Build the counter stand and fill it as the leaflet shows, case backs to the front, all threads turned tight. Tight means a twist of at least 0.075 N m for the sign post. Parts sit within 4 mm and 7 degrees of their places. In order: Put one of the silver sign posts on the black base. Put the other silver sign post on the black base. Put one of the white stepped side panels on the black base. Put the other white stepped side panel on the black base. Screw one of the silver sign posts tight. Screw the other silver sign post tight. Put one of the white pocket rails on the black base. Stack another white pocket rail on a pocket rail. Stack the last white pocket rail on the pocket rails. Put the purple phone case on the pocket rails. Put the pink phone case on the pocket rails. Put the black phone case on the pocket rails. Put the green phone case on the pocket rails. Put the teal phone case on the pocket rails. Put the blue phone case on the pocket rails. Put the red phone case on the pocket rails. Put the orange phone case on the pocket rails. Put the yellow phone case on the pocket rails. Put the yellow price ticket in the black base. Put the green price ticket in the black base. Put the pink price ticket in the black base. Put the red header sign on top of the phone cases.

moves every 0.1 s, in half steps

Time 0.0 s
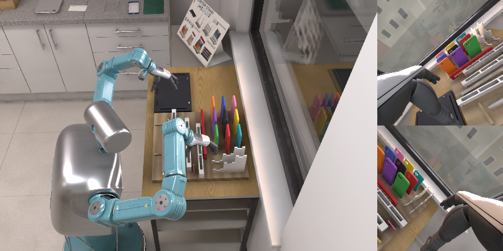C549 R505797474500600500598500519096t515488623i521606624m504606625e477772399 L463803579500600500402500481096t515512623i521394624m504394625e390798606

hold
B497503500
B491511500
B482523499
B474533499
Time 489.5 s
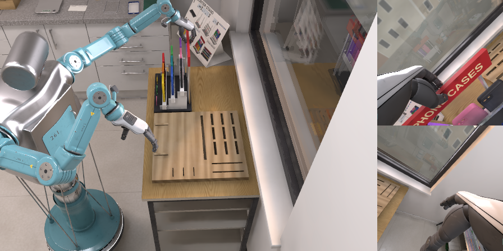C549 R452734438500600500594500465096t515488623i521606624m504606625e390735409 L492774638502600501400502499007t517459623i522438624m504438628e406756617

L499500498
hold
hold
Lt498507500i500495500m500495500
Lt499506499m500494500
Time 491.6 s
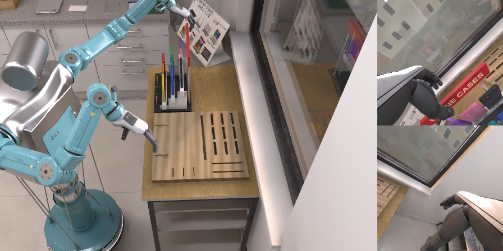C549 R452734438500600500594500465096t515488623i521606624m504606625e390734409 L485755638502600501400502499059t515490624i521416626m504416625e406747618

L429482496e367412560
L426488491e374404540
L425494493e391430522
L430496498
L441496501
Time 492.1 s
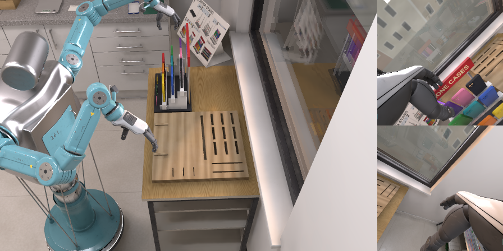C549 R452734438500600500594500465096t515488623i521606624m504606625e389734409 L467753637502600501400502499060t515491624i521416626m504416625e377729627

L462498501
hold
hold
hold
L500500500
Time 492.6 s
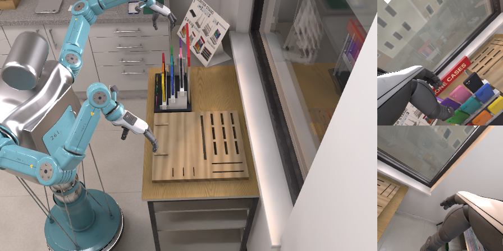C549 R452734438500600500594500465096t515488623i521606624m504606625e390734409 L463753637502600501400502499060t515491624i521416626m504416625e371728628

hold
hold
hold
hold
hold
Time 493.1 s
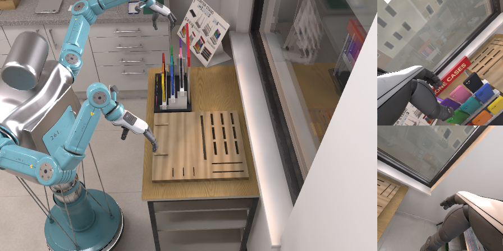C549 R452734438500600500594500465096t515488623i521606624m504606625e390734409 L463753637502600501400502499060t515491624i521416626m504416625e371728628

hold
hold
hold
hold
hold
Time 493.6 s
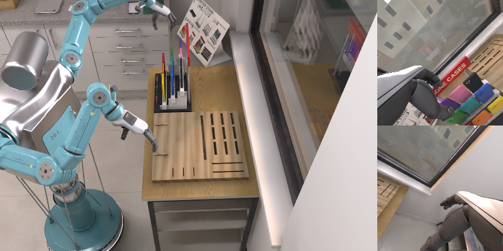C549 R452734438500600500594500465096t515488623i521606624m504606625e390734409 L463753637502600501400502499060t515491624i521416626m504416625e371728628

done
